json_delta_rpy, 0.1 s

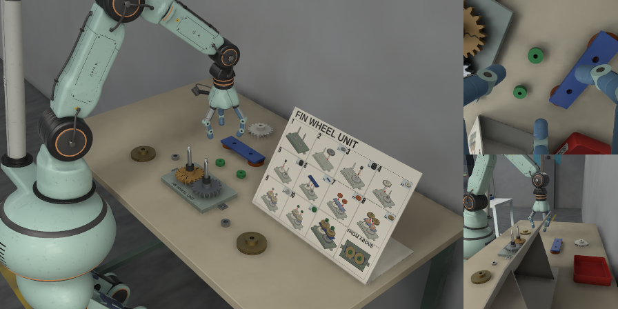R 435 -75 977, 0 0 -100, 100 0 0, 82, tips 0 -49 147, 42 25 146, -42 25 146. Base. Camera -530 -1317 1883, 53 66 -54, 78 -62 1

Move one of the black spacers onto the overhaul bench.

{"arm": {"position": {"x": -24.9, "y": -3.0, "z": 9.1}}}
